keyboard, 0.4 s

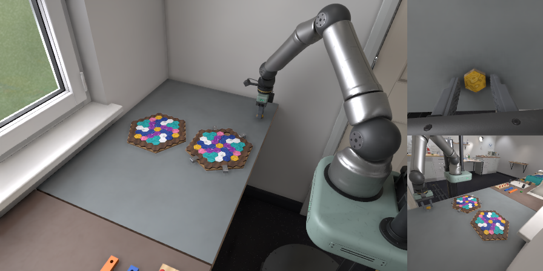R 291 727 1103, 0 100 0, 34 0 94, 41. Base. Camera 748, 2 62 79, 100 -3 0

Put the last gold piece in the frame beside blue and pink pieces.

> f1 x22
